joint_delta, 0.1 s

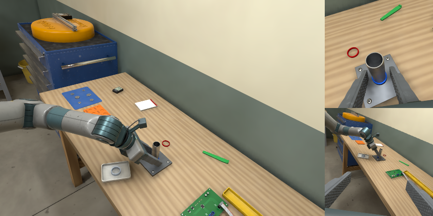R joints 51 24 -27 93 -74 84 -53, 615 -26 1053, -14 93 -34, 98 18 9, 128. L joints -11 58 10 122 -151 78 52, 527 591 826, 57 33 -75, 50 -87 0, 50. Torso joints 667. Camera 524 73 1422, 1 82 -57, 99 6 11

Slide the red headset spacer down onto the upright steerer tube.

L504500497498500501500500
